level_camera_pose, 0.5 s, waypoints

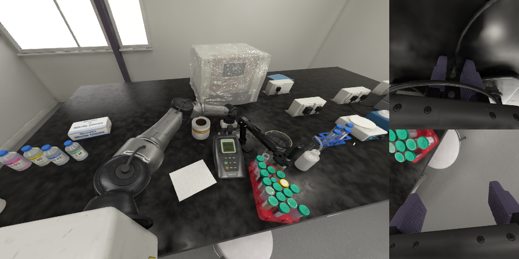R 452 308 10, -3 99 15, 85 11 -52, 94. L 215 628 591, 1 98 -21, 100 0 4, 23. Camera 644, 0 70 72, 100 0 0
R613577253497599515585511448094 L554657398501598479600500504023

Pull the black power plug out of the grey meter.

L554649399501597477600499504024
